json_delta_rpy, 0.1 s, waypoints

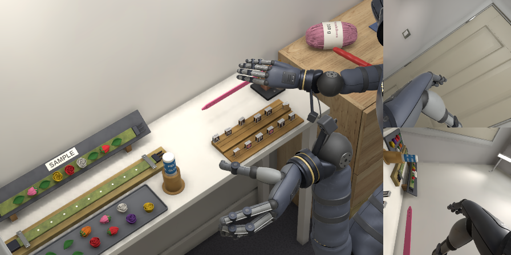R 424 -315 199, 68 -62 -38, 70 41 59, 96, tips 15 -12 123, 21 106 124, 4 106 125, -13 107 122, -28 104 102. L 500 419 610, 100 -1 8, -1 -100 6, 96, tips 15 12 123, 21 -106 124, 4 -106 125, -13 -107 122, -28 -104 102. Base. Camera 466 1083 1486, 8 -68 -73, -100 -2 -9

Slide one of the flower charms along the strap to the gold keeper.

{"right": {"position": {"x": -49.8, "y": -11.0, "z": -40.0}, "rotation": {"roll": 30.8, "pitch": 2.9, "yaw": -10.0}, "thumb": {"thumb_x": -0.1, "thumb_y": 0.0, "thumb_z": 0.0}}, "left": {"position": {"x": 0.1, "y": -0.2, "z": -0.5}}, "base": {"forward": 0.1, "left": 0.0, "turn_left": 0.0}}
